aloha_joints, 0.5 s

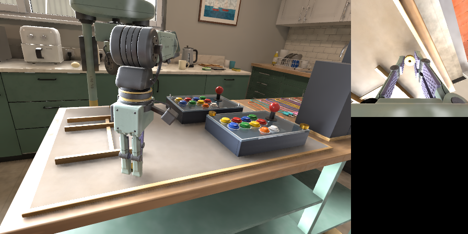R joints -25 107 101 60 69 89 -88, 874 -50 42, 0 -1 -100, 82 -57 0, 23. Torso joints 608. Base. Camera 1231 -119 305, -85 38 -38, 38 92 8
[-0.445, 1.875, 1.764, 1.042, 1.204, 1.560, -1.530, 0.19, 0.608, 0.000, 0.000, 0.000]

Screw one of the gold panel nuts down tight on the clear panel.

[-0.723, 1.942, 1.692, 1.270, 1.175, 1.573, -1.871, 0.11, 0.608, 0.000, 0.000, 0.000]
